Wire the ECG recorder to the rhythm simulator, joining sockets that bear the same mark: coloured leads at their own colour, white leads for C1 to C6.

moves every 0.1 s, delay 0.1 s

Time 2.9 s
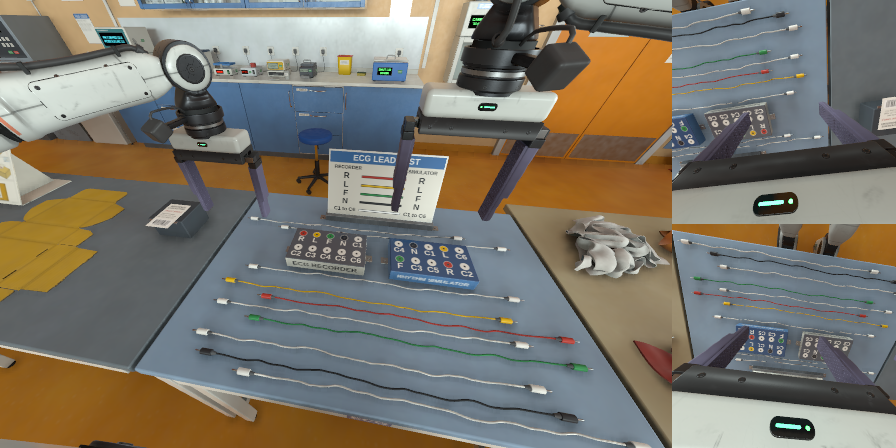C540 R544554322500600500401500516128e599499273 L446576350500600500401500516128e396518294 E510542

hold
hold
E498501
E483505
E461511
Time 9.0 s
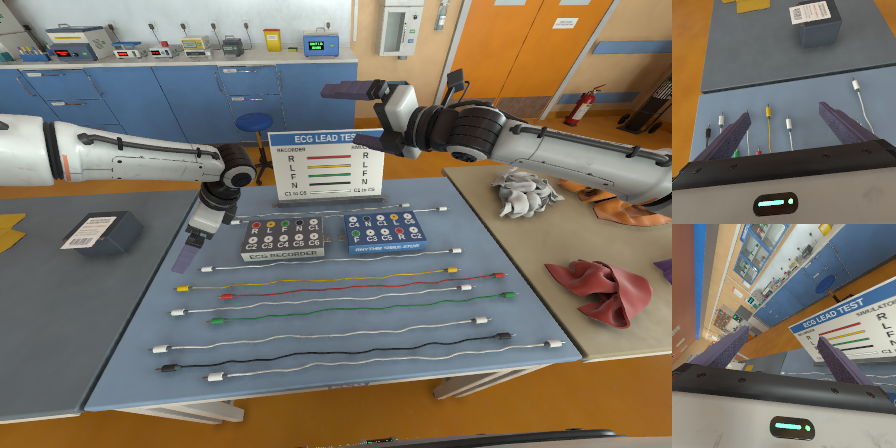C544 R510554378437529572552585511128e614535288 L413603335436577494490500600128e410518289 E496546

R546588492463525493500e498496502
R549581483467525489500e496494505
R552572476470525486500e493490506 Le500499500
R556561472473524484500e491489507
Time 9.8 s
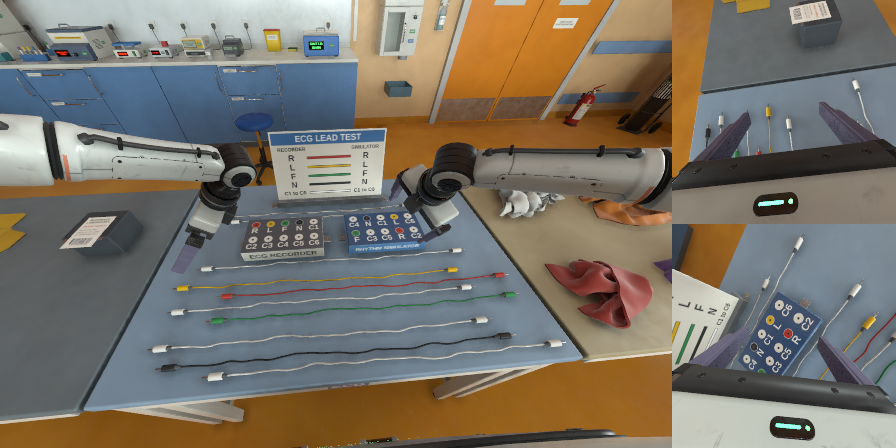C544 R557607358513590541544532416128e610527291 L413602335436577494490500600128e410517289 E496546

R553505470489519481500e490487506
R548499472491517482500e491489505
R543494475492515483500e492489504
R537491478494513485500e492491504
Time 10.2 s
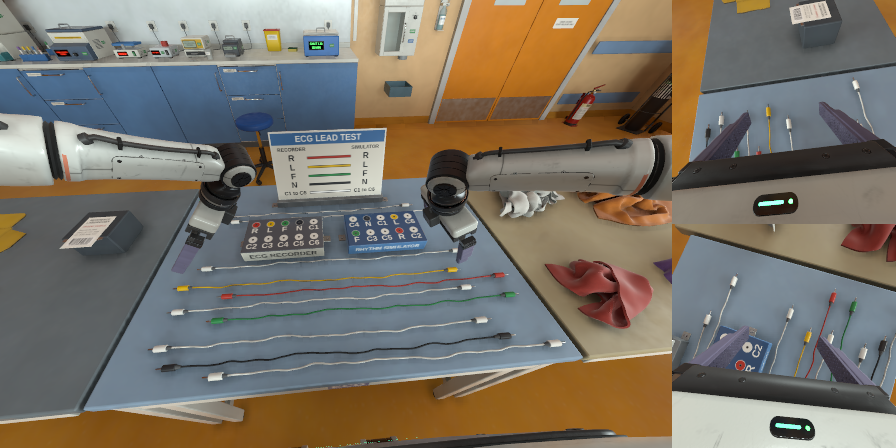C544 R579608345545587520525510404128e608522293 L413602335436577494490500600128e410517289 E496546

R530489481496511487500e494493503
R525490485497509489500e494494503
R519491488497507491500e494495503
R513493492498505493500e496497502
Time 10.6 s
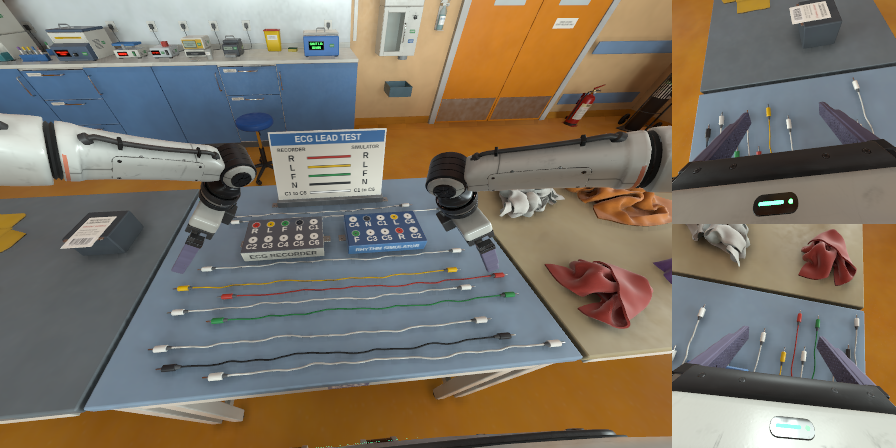C544 R590604337561579508512501401128e606520293 L413602335436577494490500600128e410518289 E496546

R507495495499503496500e498498501
R503498498
hold
hold
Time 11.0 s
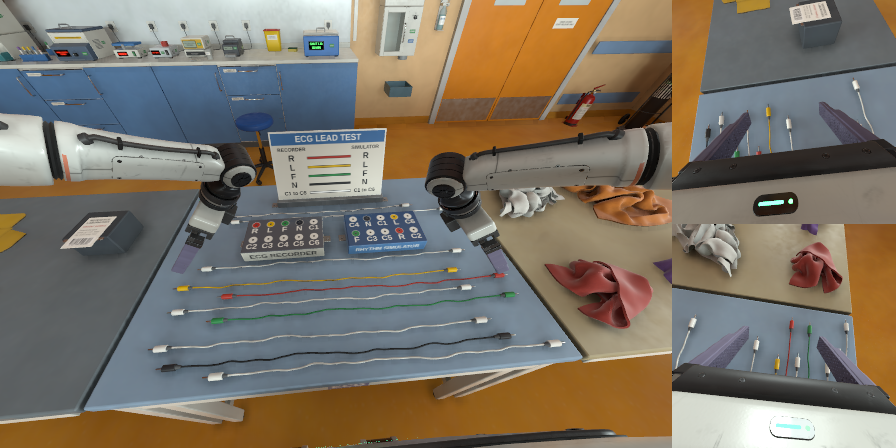C544 R592602336564577506510500400128e605519294 L413603335436577494490500600128e410518289 E496546

hold
R499508510500500500468 L500508501500500501468
R498517521500500499460 L500517501500500501460
R497523528500500499460 L499523502500500500460
R497524530501500500460 L499524502500500500460
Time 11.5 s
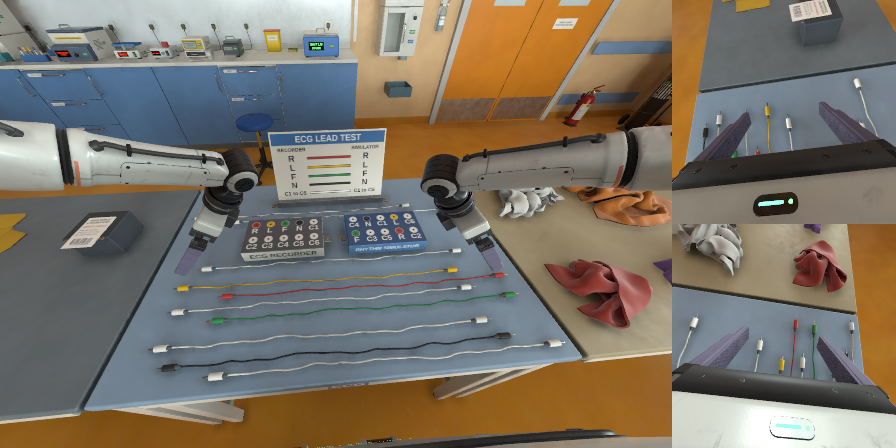C544 R591607342564576505509499400107e600524298 L413607335436576494490500600118e412522291 E496546

R497522527501499501460 L500522501500500500460
R498518521501499500460 L501518501500501500460
R499512512501499500469 L500512500500501500460
R499507504 L500507500500500500479
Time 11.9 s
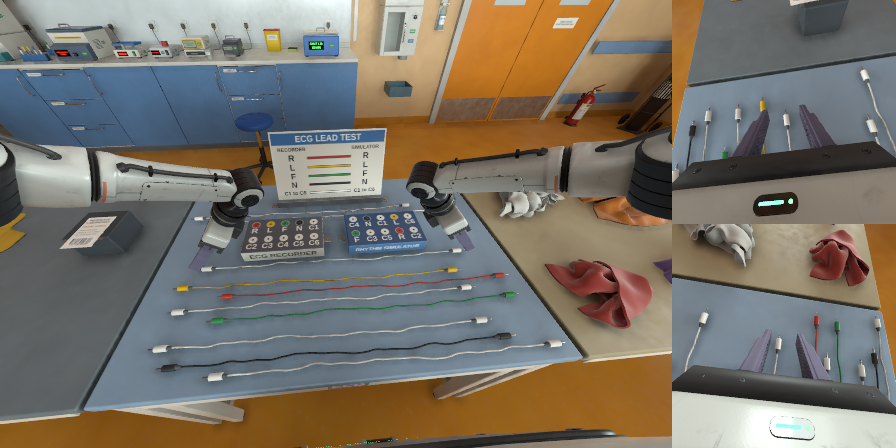C545 R590616352565576506509500400027e593530301 L413616335436576494491500600037e413527292 E496546

L500503500
hold
hold
R500511500 L500510500
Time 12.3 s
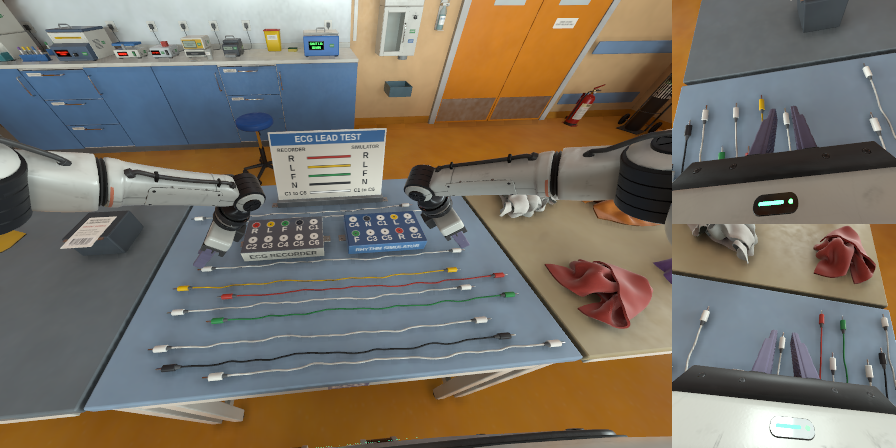C544 R590617353564576507510500401026e594530301 L413618335436576494490500600026e413527292 E496546

R499521500e493508503 L500520501501499499500
R499523500 L501523501
R500519501e497504501 L501519500e501518501
R500515500e497510501 L500515499e498518499
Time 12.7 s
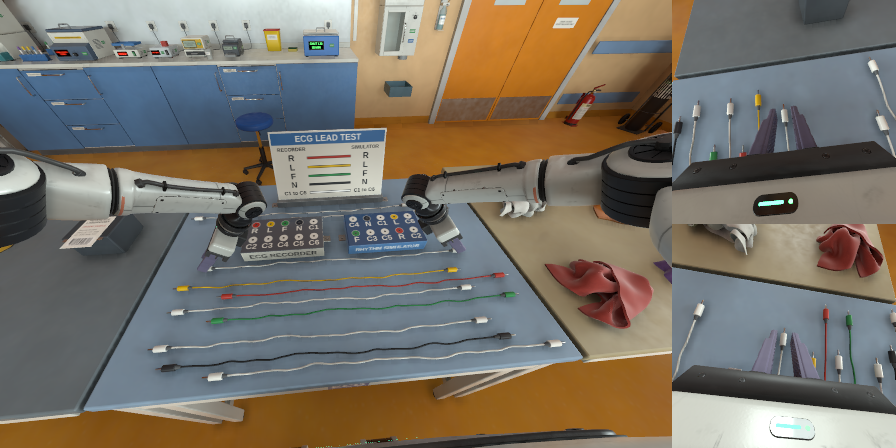C545 R590625353564576507510500401026e591534302 L414625336436577493490500599026e415534293 E496546

R499511500e498510500 L499511500e499512500
R500506500 L500506501e499506499
R500503500500500501500
hold
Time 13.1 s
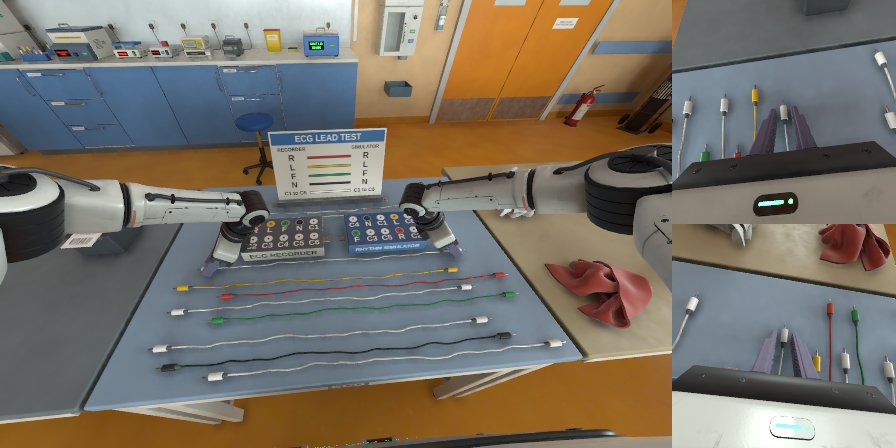C544 R590629353564576507510500401026e590536303 L413629336436577494489499599026e414537293 E496546

hold
R500503500500500501474 L501503500500500500474
hold
hold
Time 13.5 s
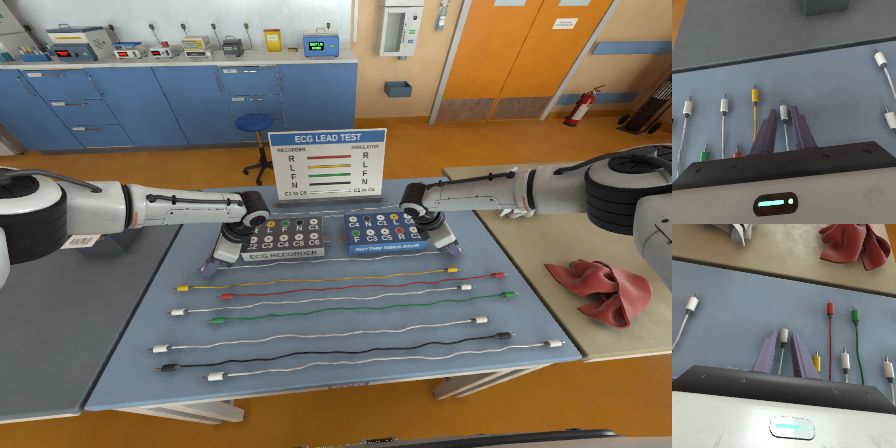C544 R590629353564577507510500400026e590536303 L413629336436576493489500599026e414537293 E496546

hold
hold
R501503501500500500500
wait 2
R509497495502500503500 L510497495502500496500
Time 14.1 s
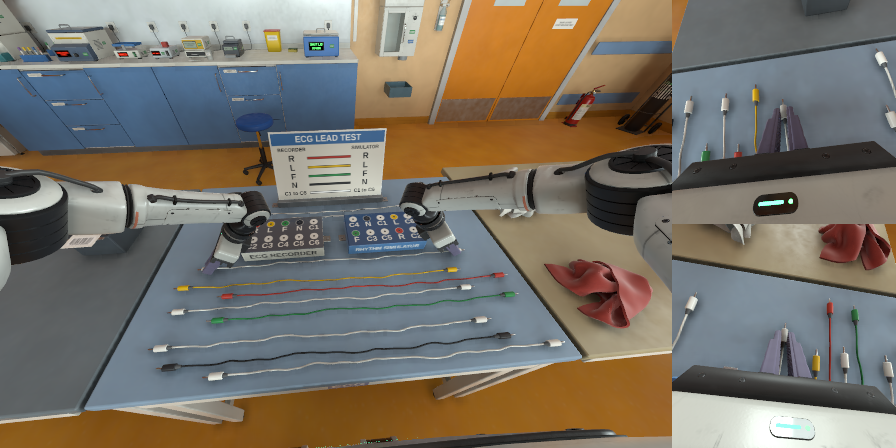C544 R590629353564577506510500400012e590536303 L414629336436576493489500599012e415537293 E496546

R518491487503500507500e540489482 L522490488505500493500
R525483480505501510500 L530482482507500492500
R527479478506501511500e556486462 L535478479507499491500
R526478477506501512500 L538478479507498490500
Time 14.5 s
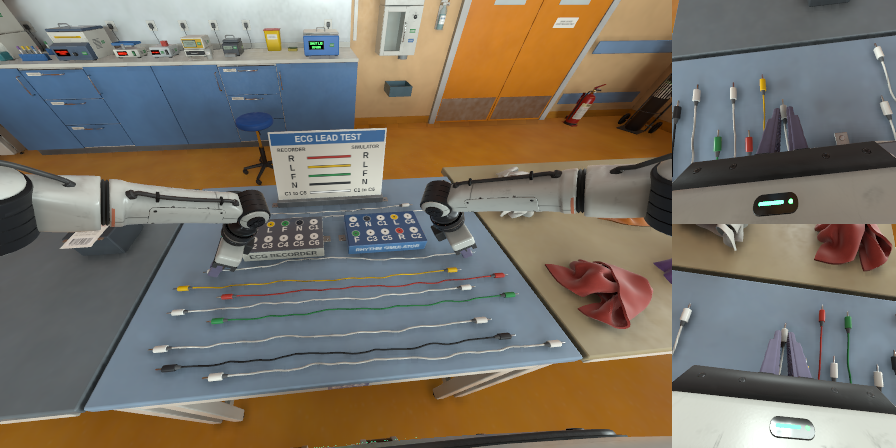C544 R598624346555583511509508401012e611531291 L424624330444583501489492599012e408531290 E496546

R525478477506502513500 L540477479508498488500
R517480480507503514500 L539477482509498487500e490484493
R507482483507503515500 L536480486510497486500e491486493
R498485488507503516500 L533482491510496486500
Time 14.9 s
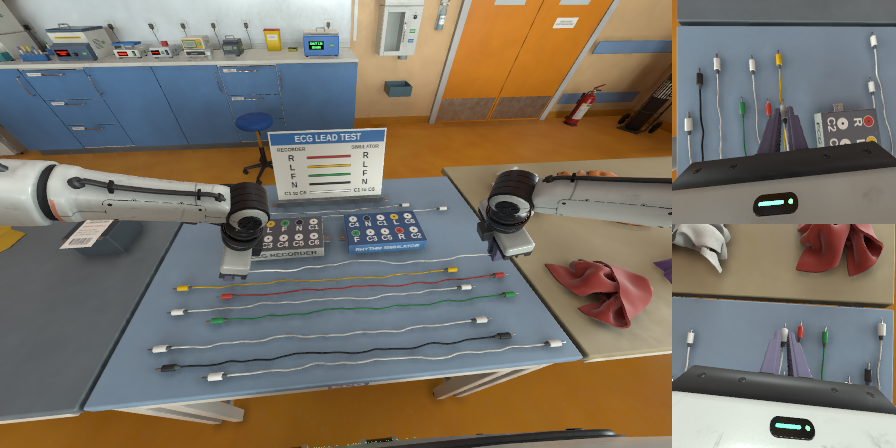C544 R607614337537591519504520402012e630528268 L441613322460591512484480597011e403524287 E496546

R491486491508503516500 L530483495510496486500
R485488494508504516500 L527485498510497485500
R480490497507504516500 L525486500510497485500
R476491499507504516500 L524487502510496486500
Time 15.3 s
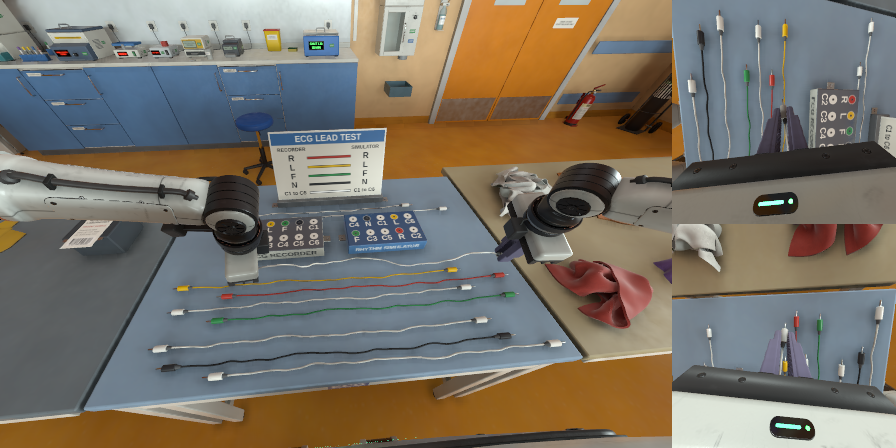C544 R602608334515594529492531405012e637530254 L454606320479595525474470592011e397523283 E496546

R474491501507504516500 L523487505510496486500
R473491503507504516500 L521488507509496485500
R473492506507505516500 L520489508509496485500
R475492511506505516500 L519489511509495485500
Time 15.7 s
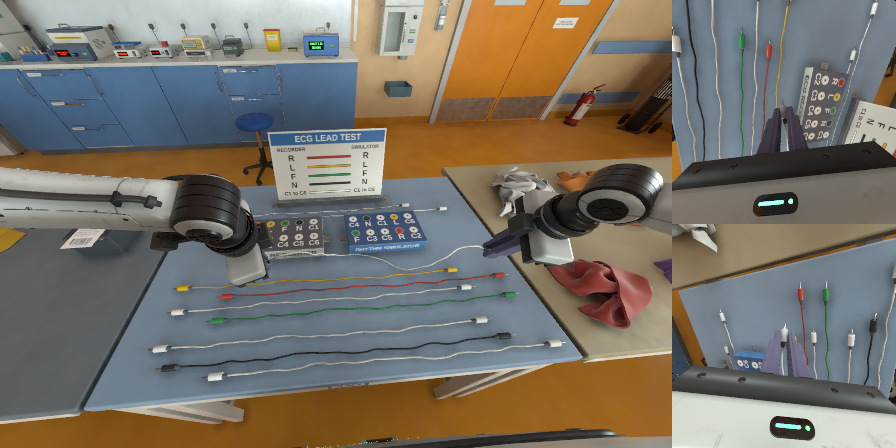C544 R591604334495592539478537410012e638532248 L464601322498592538460464584011e393524279 E496546

R476492514506505517500 L518489513509495485500e492505493
R477492517506505517500 L518489515508495485500e493505494
R477492520505506517500 L517490517508494485500e493508495
R478492525504506517500 L516491520507494485500
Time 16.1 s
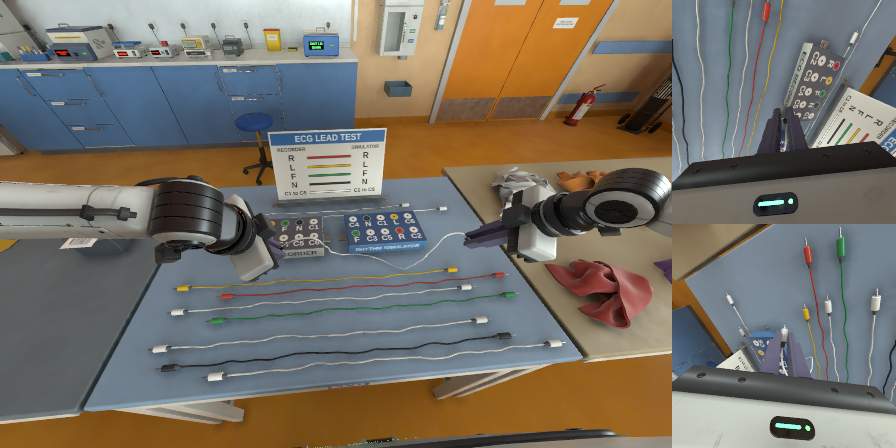C544 R580600341476584548461537416012e638532248 L472596328514585550446464576011e390527277 E496546

R479492529504506516500 L515491522507494484500
R480492532503506516500 L514491524506494484500
R481492534503507517500 L513491526506494484500
R482492537503507517500e491497523 L513492528506494484500
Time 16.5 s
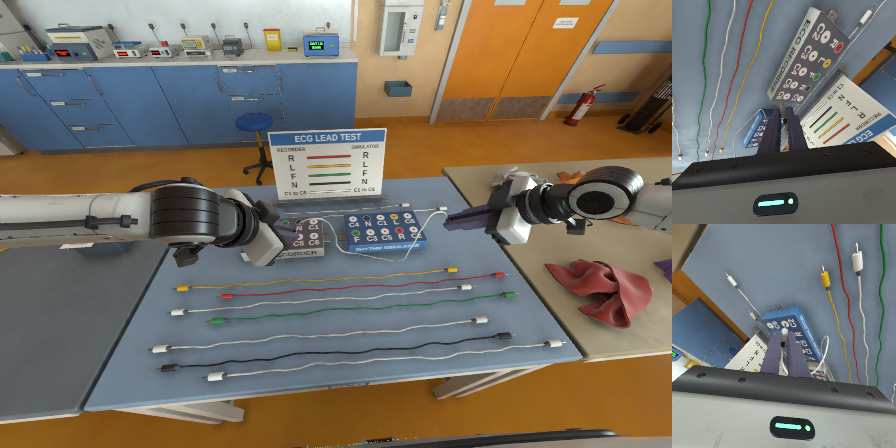C544 R571597354461574554445528422012e636532256 L478592338528575560431472567011e388533276 E496546

R483492538503507516500e490497525 L512492527506494484500
R483491537502507516500e489500525 L511492526505494485500
R485493533502506515500 L510493525505494486500
R488494528502505512500 L509494520504495488500
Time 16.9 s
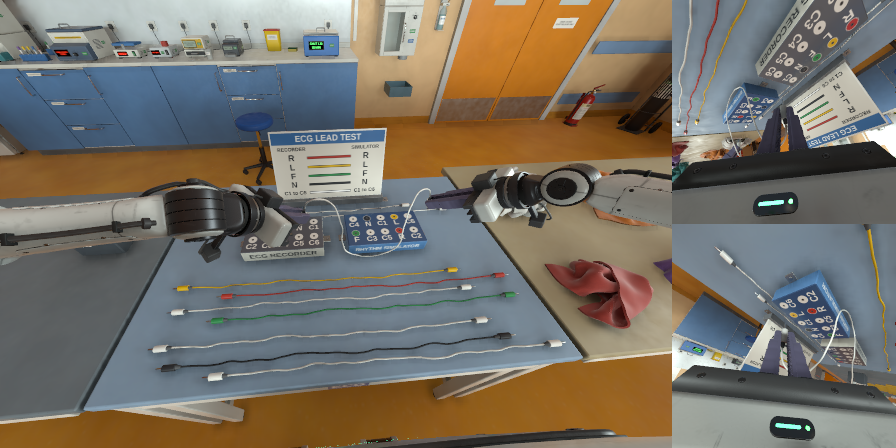C544 R563593370450561561431515429012e631532267 L483588350538562569420484558011e389540276 E496546

R491496520502504509500 L507495514503496491500
R495497511 L503497508502498495500
hold
R500500500500500500500
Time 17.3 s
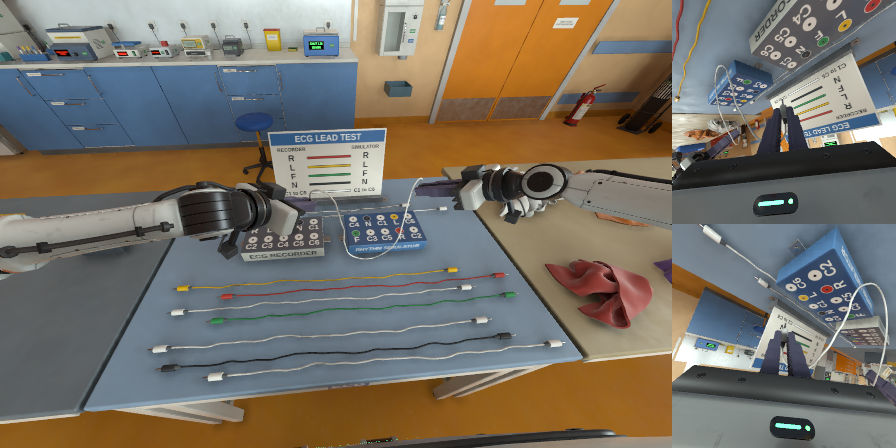C544 R559592378447554565427509432012e629534270 L486587356541555573416492554011e390543276 E496546

hold
hold
hold
R500509502496500500500 L500514503496500500500
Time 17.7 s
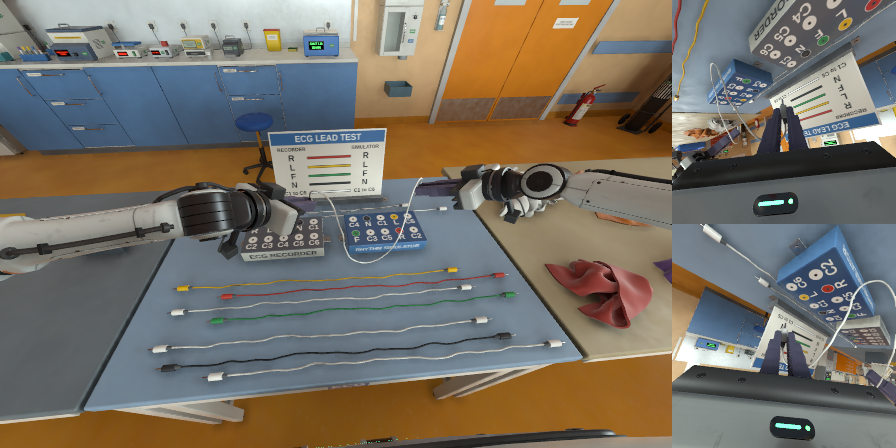C544 R559592378447554565427509432012e629534270 L486587355541555573416491554011e390543276 E496546

R499519504493500500500 L499530506493500500500e506503505
R499527506491499500500 L499540507491500499500
R500531506492500499500 L499542506492500499500
R500529503495500499500 L500537503495500500500
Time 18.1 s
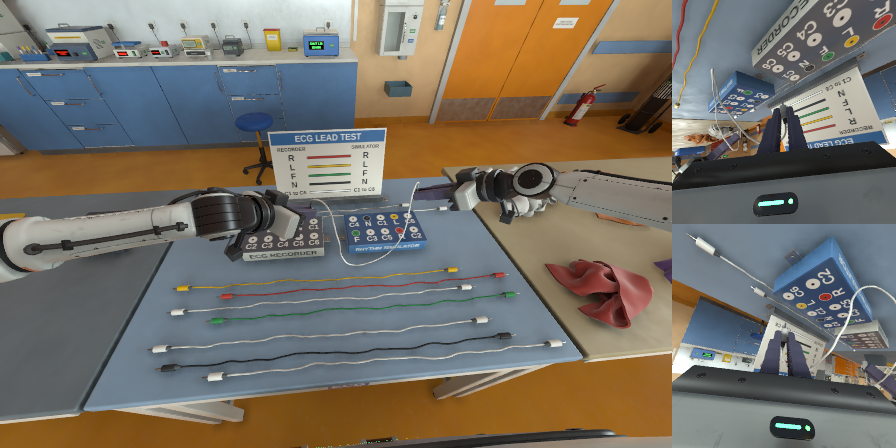C545 R559601380446561558427501431012e625538276 L485600358541562567416498554011e392546278 E496546

R500525501 L500528500498500500500
R500519500e496506505 L499520500499500500500
R500514500 L500514500
R501510500 L500510500
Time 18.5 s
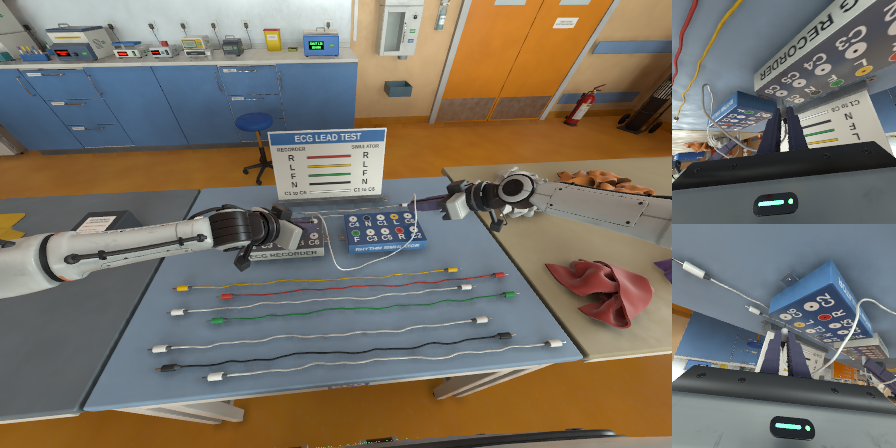C544 R559611380447563556427500431012e623540278 L485611359541564564416500554011e394551278 E496546

R501509500499500500500 L500508500
R500508500 L500508499e501501500
R500509499 L499509499
R500508498 L499508499
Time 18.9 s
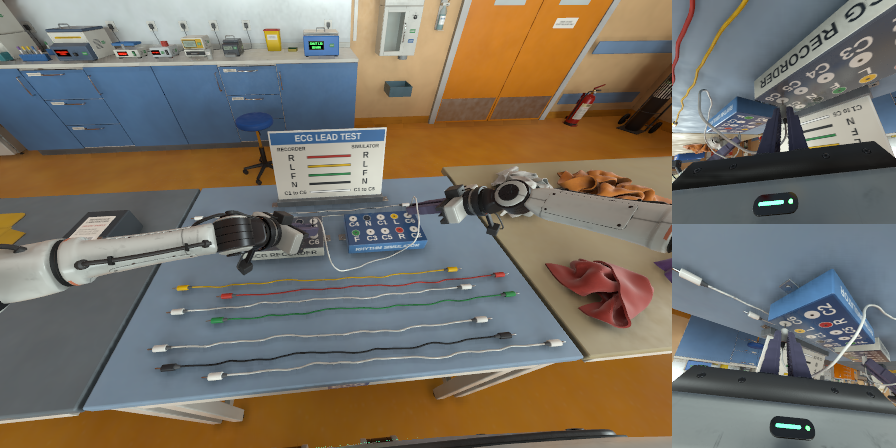C544 R559614381446563557427500431012e623543279 L485614359542563565416500554011e394553278 E496546

hold
hold
hold
R501508498498500499500 L499508499498500501500
R501512498 L499512499
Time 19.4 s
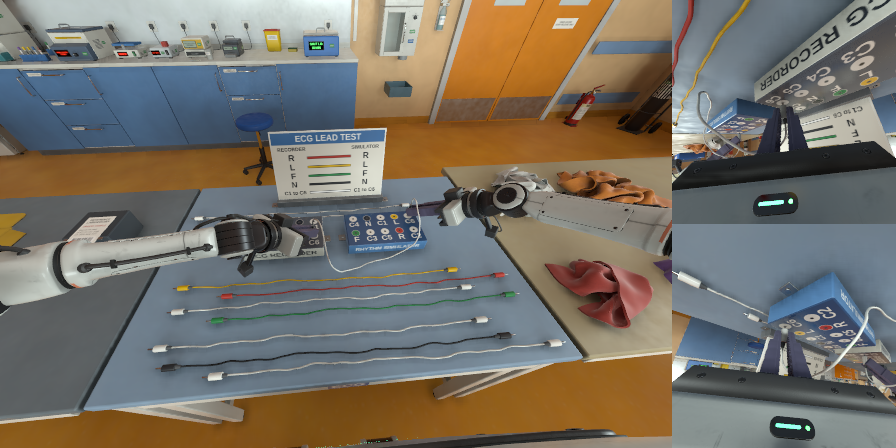C544 R559615381447563557427500431012e623543279 L485615359542563565416500554011e395553278 E496546

R501516498498500498500 L499516498497500502500
R501518498497500498500 L499519498
R501518498
R501513498 L498513498
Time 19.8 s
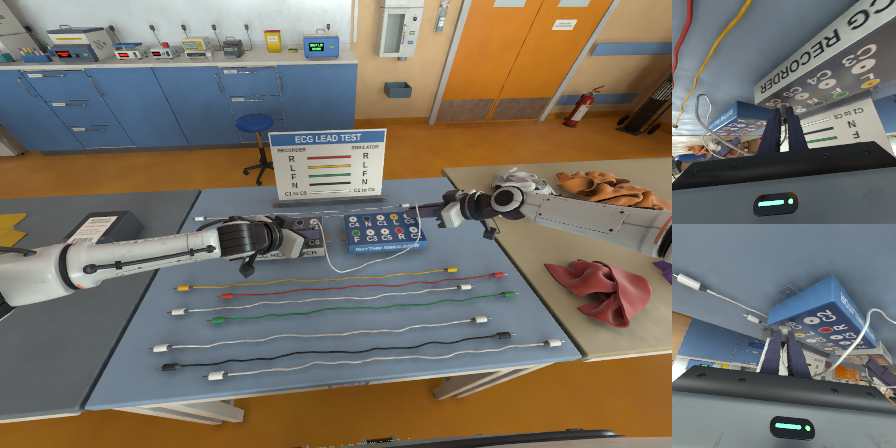C544 R559617381447563557427500432012e622545280 L486617359542563565416499555011e395555279 E496546

R501507498 L499507499497499501500
R500500499498499499500 L500501499498499500500
R500499499499499500500 L500499500
hold
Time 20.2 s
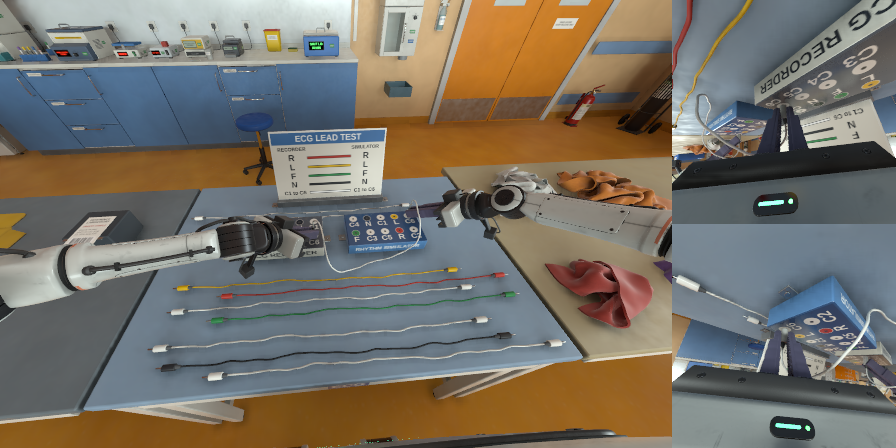C545 R559616380447563556427500431012e622544279 L485616359542564565416500554011e395554278 E496546

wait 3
L500499499
L500498499
hold
hold
R500499499500500500513 L500498499500501500513
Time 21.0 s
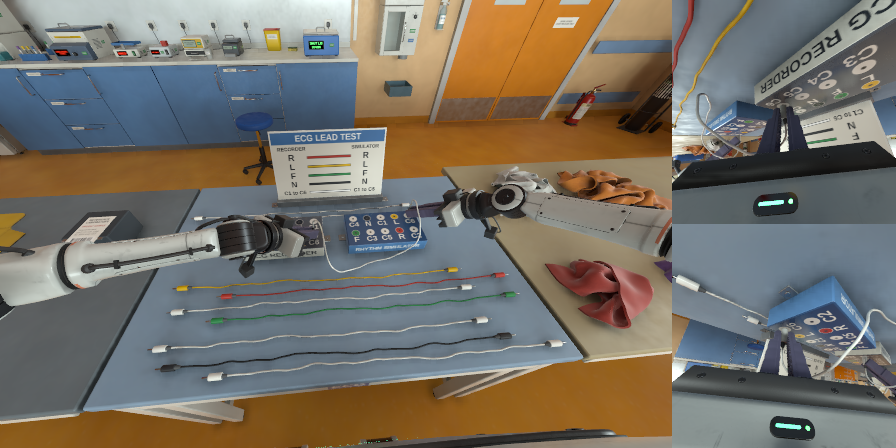C545 R559616380447563556427500431012e622544279 L485616358541564564416500554011e395554278 E496546

hold
L500498499500500500500
hold
hold
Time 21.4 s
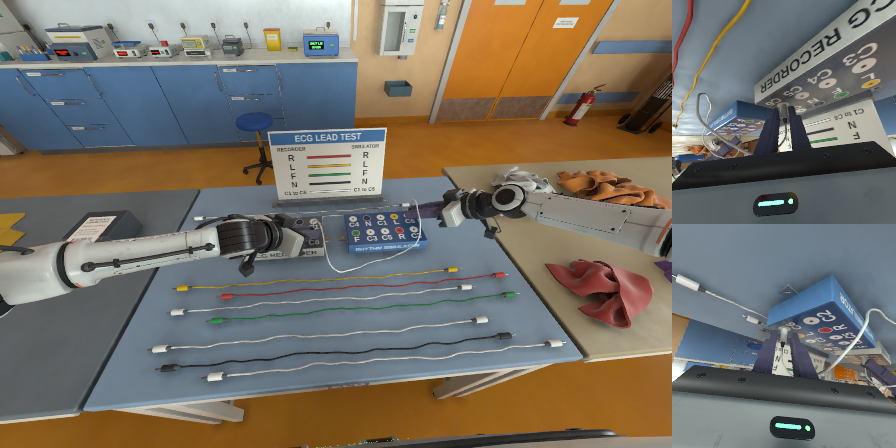C544 R559616380447563556427500431025e622544279 L486616359542564564416500554024e395553278 E496546

hold
R501496499 L499497499
R503488497 L497489496
R505479496499499498500 L497480495499501501500
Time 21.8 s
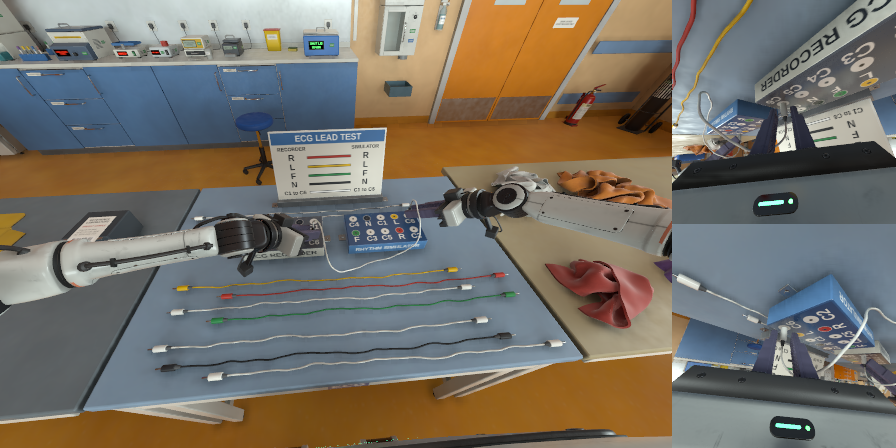C545 R560614379447563556427500431025e623542278 L485614358542564564416500554024e394552278 E496546

R504472495498498496500 L497473494498502504500
R505466494497497493500e504473498 L495466494496503507500e498463506
R506460492496495490500e502470498 L493459492494504509500e500475504
R507461489495494488500e500474499 L489461489493506511500e499458503
